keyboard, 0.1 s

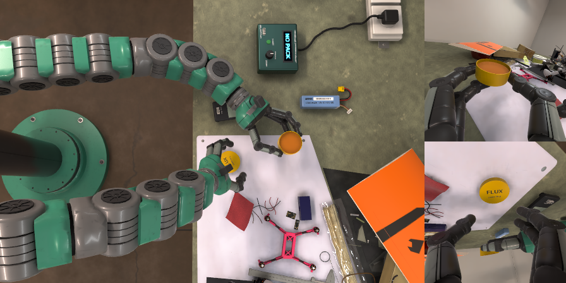R 56 874 62, 45 83 34, -48 -10 87, 69, tips 0 -44 146, 12 44 147, -12 41 147. L 183 850 104, 72 3 -69, -68 -15 -71, 37, tips 0 28 145, 12 -38 147, -12 -13 142. Camera 937, 0 99 13, 100 0 0

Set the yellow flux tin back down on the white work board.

R> d3 r17 w1 x1 L> x15
